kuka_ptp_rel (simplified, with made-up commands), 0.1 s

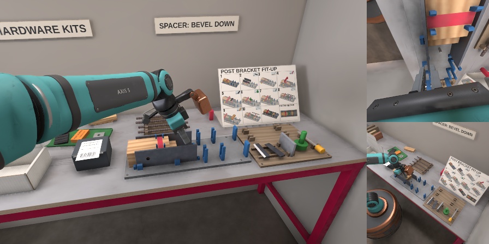R joints -23 -23 126 -20 63 58, 466 100 111, 35 -18 -92, 47 88 1, 13. Camera 40 -315 510, 62 62 -49, 70 -72 -2

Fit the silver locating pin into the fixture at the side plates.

PTP_REL {A1 3.65, A2 0.96, A3 -0.60, A4 2.69, A5 -2.41, A6 -7.83}
GRIP(37.1)
